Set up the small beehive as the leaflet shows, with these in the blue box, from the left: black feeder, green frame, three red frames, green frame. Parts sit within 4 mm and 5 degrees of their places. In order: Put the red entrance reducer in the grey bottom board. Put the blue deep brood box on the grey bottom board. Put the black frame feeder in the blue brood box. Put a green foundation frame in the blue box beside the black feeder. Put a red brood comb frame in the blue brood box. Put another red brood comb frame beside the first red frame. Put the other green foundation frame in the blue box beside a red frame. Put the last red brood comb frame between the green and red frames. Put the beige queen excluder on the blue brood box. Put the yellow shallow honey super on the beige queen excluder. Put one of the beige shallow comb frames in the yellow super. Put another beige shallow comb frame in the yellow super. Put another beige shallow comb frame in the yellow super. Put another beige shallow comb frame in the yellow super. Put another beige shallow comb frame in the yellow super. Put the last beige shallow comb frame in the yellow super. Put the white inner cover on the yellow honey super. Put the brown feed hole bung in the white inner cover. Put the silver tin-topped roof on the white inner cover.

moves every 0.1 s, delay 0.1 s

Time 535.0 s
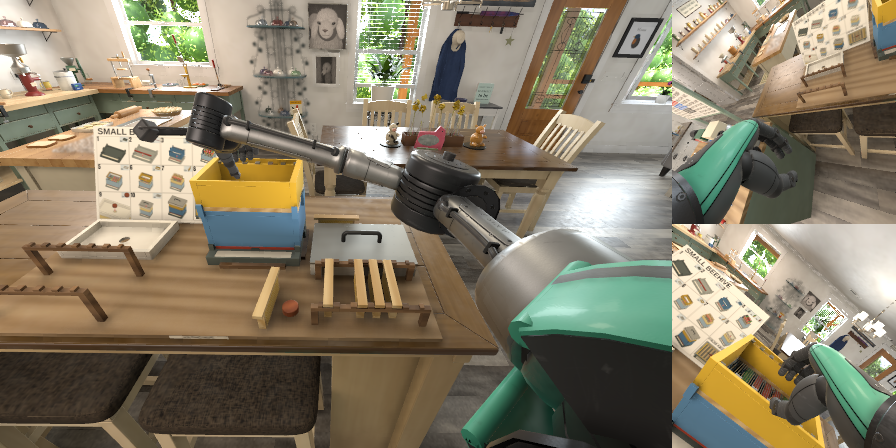C534 R445554393495591542486458589034t515522624i521572625m504572625r487572622l473574609e534539335 L370535241500600500560500420025t515474625i524433626m507433626r490460566l479461559e407516146 E464532

R501500500
hold
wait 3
R510497496498499499500
R522494491497497499500
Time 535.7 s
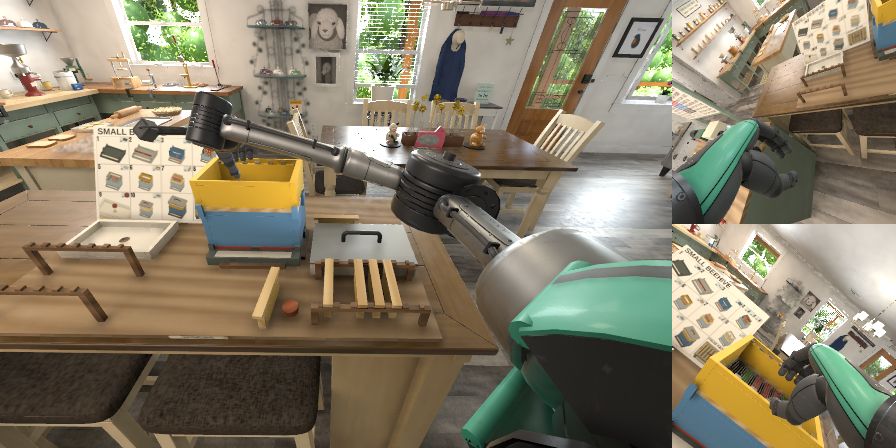C534 R447553392495591541485459590034t515522624i521572625m504572625r487572622l473574609e536539335 L370535241500600500560500420025t515474625i524433626m507433626r490460566l479461559e407516146 E464532

R534491487495495499500
R542490484494493498500
R546489482493493497500
R547489482493493497500e548493493
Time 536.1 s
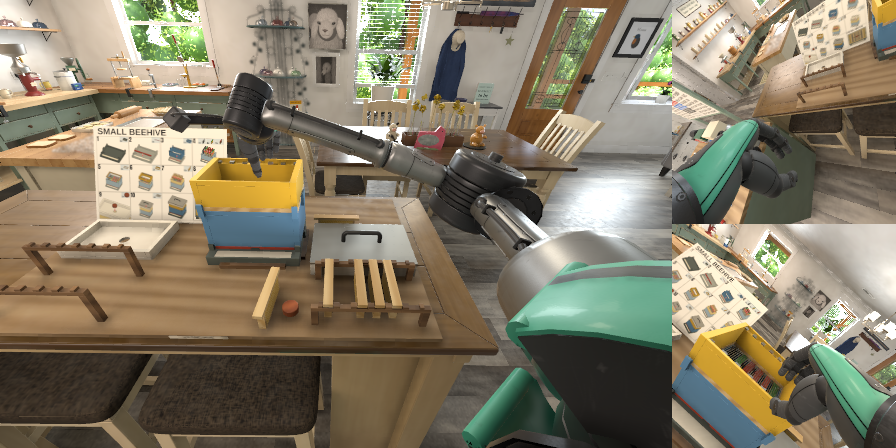C534 R464549386494594534476466591034t515522624i521572625m504572625r487572622l473574609e554539335 L369535241500600500560500420025t515474625i524433626m507433626r490460566l479461559e407516146 E464532

R546488482493493498500
R546488482493493498500
R546490482492492497500
R546489482492492497500
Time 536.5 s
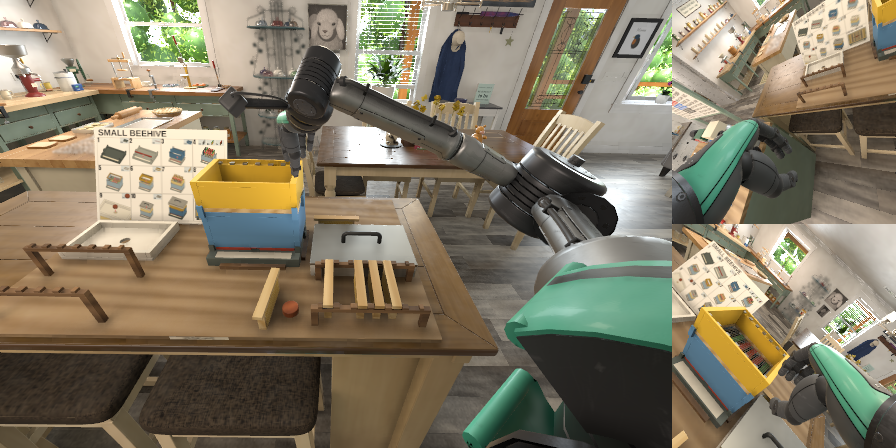C534 R484545378494597525465475590034t515522624i521572625m504572625r487572622l473574609e574537330 L369535242500600500560500420025t515474625i524433626m507433626r490460566l479461559e407516146 E464532

R546488482493493497500
R546488482493493497500
R546488482493493497500
R546488482493493498500
